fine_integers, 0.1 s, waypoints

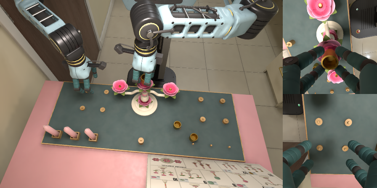R 446 -246 141, 0 0 -100, 100 4 0, 58, tips 19 -37 131, 19 37 131, -19 37 131, -19 -37 131. L 456 -26 221, 0 0 -100, -98 20 0, 16, tips 19 16 132, 19 -16 132, -19 -16 131, -19 17 131. Base. Camera 783 -6 696, -48 -5 -87, -9 100 -1
44615,-24638,14124,21798,22620,31,5796,1901,-3686,13095,1857,3730,13119,-1857,3688,13122,-1857,-3715,13108,45613,-2621,22082,-19869,24317,5,1636,1885,1611,13161,1857,-1644,13151,-1857,-1644,13149,-1857,1656,13131,0,0,0

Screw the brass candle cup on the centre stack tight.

44671,-24637,14122,21736,22648,-2,5871,1900,-3779,13094,1857,3849,13121,-1857,3704,13123,-1857,-3787,13111,45621,-2553,22140,-26411,16983,36,1629,1814,1650,13084,1857,-1691,13075,-1857,-1636,13153,-1857,1649,13136,54,-38,1
